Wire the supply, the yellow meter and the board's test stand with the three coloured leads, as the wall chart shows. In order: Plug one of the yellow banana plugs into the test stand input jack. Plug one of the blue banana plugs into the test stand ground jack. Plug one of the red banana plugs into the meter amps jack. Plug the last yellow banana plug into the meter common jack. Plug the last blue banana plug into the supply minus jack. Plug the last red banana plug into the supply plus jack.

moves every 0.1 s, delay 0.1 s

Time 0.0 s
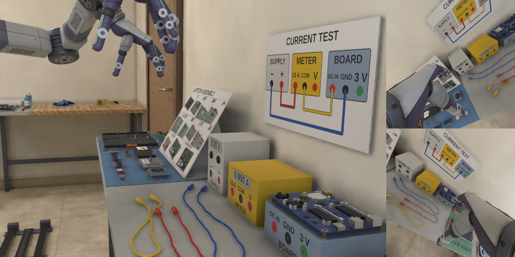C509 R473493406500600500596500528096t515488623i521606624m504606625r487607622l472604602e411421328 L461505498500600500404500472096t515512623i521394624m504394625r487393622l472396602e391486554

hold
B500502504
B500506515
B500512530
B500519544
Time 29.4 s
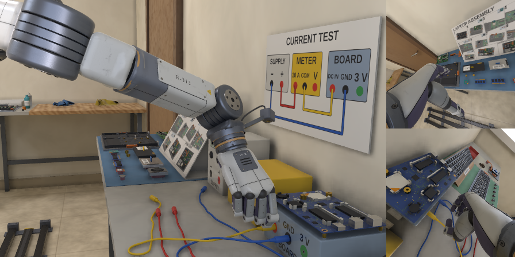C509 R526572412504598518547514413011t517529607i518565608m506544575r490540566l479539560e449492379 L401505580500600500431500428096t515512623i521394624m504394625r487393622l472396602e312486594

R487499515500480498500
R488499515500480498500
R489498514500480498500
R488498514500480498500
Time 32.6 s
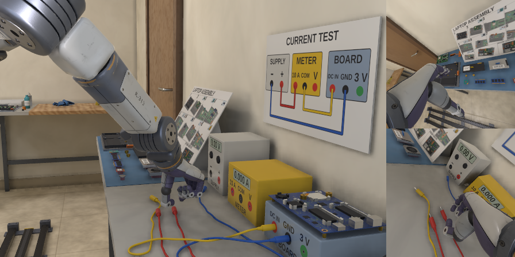C509 R489581455492599512563496577011t517529607i518565608m506544575r490540566l479539560e446483375 L401505580500600500431500428096t515512623i521394624m504394625r487393622l472396602e312486594

hold
hold
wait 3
R499503500500503500500t500502499i500498499m500500499
R499506499500507500500t500506498i500495498m500500498r500501498l500501498e494513495
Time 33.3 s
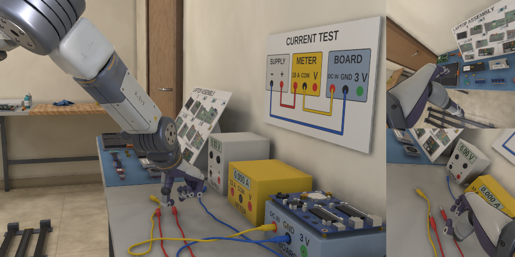C509 R489581455492599512563496577011t517529607i518565608m506544575r490540566l479539560e446483375 L401505580500600500431500428096t515512623i521394624m504394625r487393622l472396602e312486594

R499508499500510500500t500503499i500498499m500500499r500501500l500501500e490521493
R500508498500510500500t501505498i501495498m500500498r500500498l500501498e486524490
R501508499500507500500t500498501i500501501m500500501r500500502l501500501e488523493
R501510499500504500500e491520496
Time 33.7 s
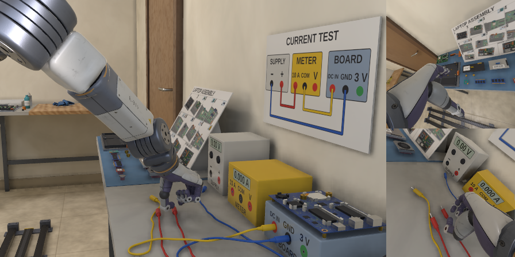C509 R488583455493599513572496570005t518533605i518562607m506544573r490541565l478540559e443490372 L401505580500600500431500428096t515512623i521394624m504394625r487393622l472396602e312486594

R501511500e494517499
R500511500m500500501e495513499
R499507500e497509500
Re499505501
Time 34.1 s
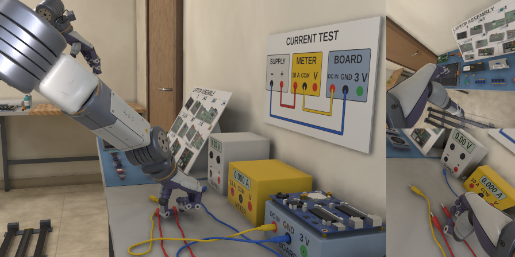C509 R489587455494599513574496567008t518531606i518563608m506544574r490541566l479539560e440497371 L401505580500600500431500428096t515512623i521394624m504394625r487393622l472396602e312486594

R500501500
Rt500505500i500495500
hold
Ri500495500
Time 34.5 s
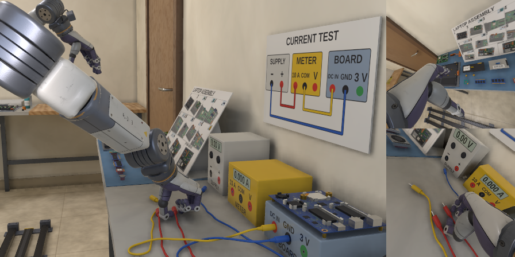C509 R488588455494599513574496567007t518531606i518563608m506544574r490541566l479539560e440498371 L400505580500600500431500428096t515512623i521394624m504394625r487393622l472396602e312486594

Ri501495500
Rt501501499i501496498r500500499
Rt501510494i502488492m500500497r500500497l500500498
Rt503520487i505480485
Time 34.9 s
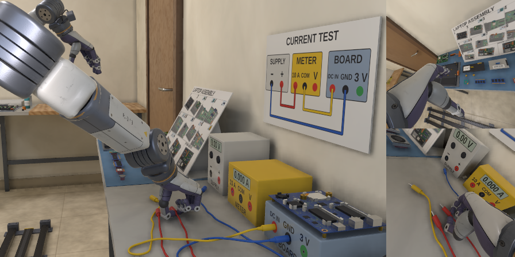C509 R488588455494599513574496567001t518535606i519558608m506544574r490541566l479539560e440498371 L401505580500600500431500428096t515512623i521394624m504394625r487393622l472396602e312486594

Rt502520488i504482488m500500497r500500497l500500497
R500498501500501500500t502515492i503487493m500500497r500500497
R500489500500502500500t501511495i502490496m500500497r500500497l501500498
R500480500501505501500t501509496i501491496m500500497r500500497l501501498
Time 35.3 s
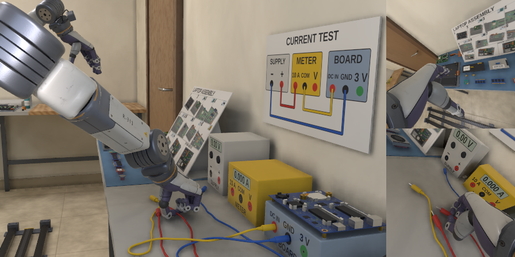C509 R489588455494599513574496567000t518538604i519553606m506543570r490541563l479540557e439498371 L401505580500600500431500428096t515512623i521394624m504394625r487393622l472396602e312486594

R501477501501508502500m500500497r500500497l500501498e501483496
R501479502501511503500t501510495i500490495m500500497l500500498
R502485503501514504500i496492496m500500497r500501497l500500498
R502491502502517505500
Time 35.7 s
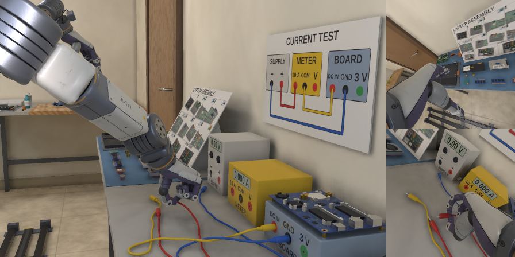C509 R489580455493599515581497559000t516538605i525552607m506544566r490540559l479540554e439493370 L401505580500600500431500428096t515512623i521394624m504394625r487393622l472396602e312486594

R503494503502520505500m500501498l500501498
R504495503502520505500
R503495503502520505500t503510495r499501499l500501499
R503495504502520505500
